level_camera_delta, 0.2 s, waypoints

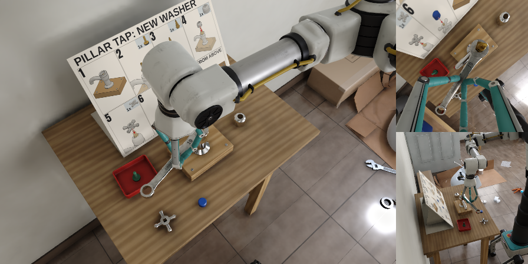R -46 663 354, -2 100 3, 82 3 -57, 10, tips 0 -12 196, 0 10 197, -6 10 196. Base. Camera 1633, 0 85 53, 100 0 0

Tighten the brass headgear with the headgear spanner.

R490499506501506501548t500534484i460468469m538472474 B500500500
